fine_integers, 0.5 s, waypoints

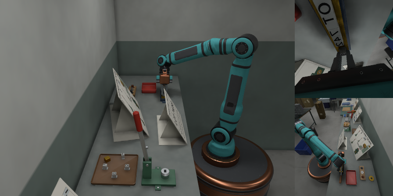R 450 -177 52, 3 48 -88, -100 7 0, 16. Base. Camera 599 1356 795, -2 -89 -45, -100 3 -1
45019,-17742,5232,-18713,19972,4716,1581,0,0,0

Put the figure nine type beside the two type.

44795,-20865,5129,-18712,19977,4732,892,0,7,0
